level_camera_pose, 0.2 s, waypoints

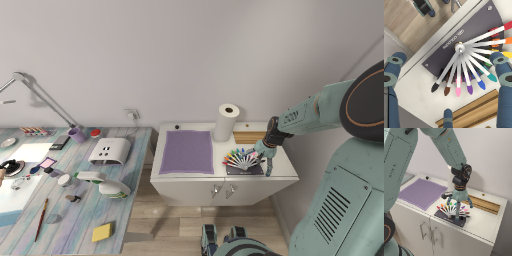R 338 614 306, 2 100 -3, -32 3 95, 142, tips 0 -81 147, 71 41 147, -71 41 147. Base. Camera 697, 0 76 65, 100 0 0
R584654327502600497468503595142t500500500i500500500m500500500 B500500500

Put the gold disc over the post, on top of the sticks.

R591654330502600498469503595123t500513500i490494500m511494500
